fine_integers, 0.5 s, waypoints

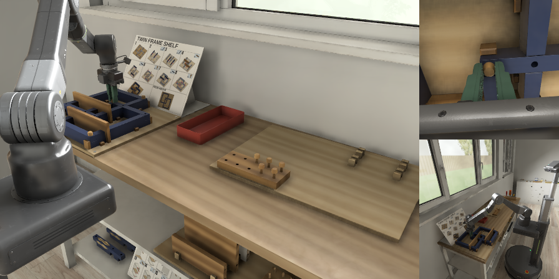R 583 433 71, 1 1 -100, 1 -100 -1, 15. Base. Camera -284 -813 609, 69 58 -44, 64 -77 0
58250,43268,7105,-31361,-115,-145,1518,0,0,0

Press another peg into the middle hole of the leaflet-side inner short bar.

58282,43182,8144,-31372,-116,-110,2718,-1,-11,-5
